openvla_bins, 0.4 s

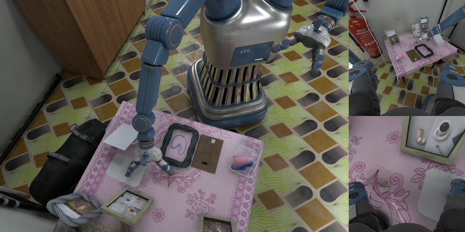R -96 222 894, 7 94 32, -99 2 15, 115, tips 0 -84 107, 15 84 109, -15 86 107. L 398 -189 745, -60 79 10, -72 -59 35, 115, tips 0 72 116, 15 -71 117, -15 -71 117. Camera 909, -6 -48 -87

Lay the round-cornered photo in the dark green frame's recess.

139 140 120 130 143 153 255 128 128 128 128 128 128 127 126 130 128 128 128 128 128 128 255 128 128 128 128 128 128 128 128 128
